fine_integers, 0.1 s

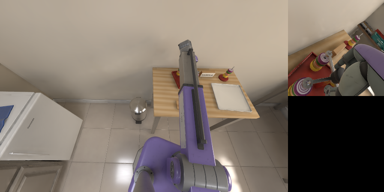R 818 92 178, 0 0 -100, 58 -81 0, 23, tips 15 18 122, 15 77 123, 6 36 87, -8 31 78, -18 32 70. Base. Camera 21 198 810, 49 19 -85, 36 -93 0
81834,9159,17791,29880,9574,4,2326,1526,1811,12215,1503,7675,12294,590,3599,8653,-823,3150,7795,-1830,3203,7036,0,0,0

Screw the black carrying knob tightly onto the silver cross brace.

80156,8041,17802,29913,9535,21,2297,1526,1811,12115,1451,7670,12290,582,3590,8652,-825,3177,7674,-1803,3224,7081,25,6,-1
